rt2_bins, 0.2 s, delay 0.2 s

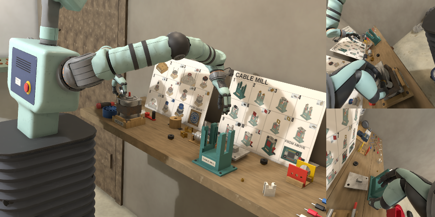R 544 -438 177, 0 0 -100, -46 -89 0, 42, tips 13 12 104, 17 66 105, 3 66 105. L 388 42 127, 0 0 -100, -24 97 0, 1, tips 15 -28 90, 16 -47 92, 5 -36 60. Base. Camera -531 -1280 612, 64 70 -32, 75 -66 6

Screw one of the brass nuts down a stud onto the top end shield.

0 128 128 128 128 128 128 125 128 128 128 128 128 128 128 128 128 127 127 128 127 129 40 255 128 127 128 128 129 128 128 128 127 128 128 128
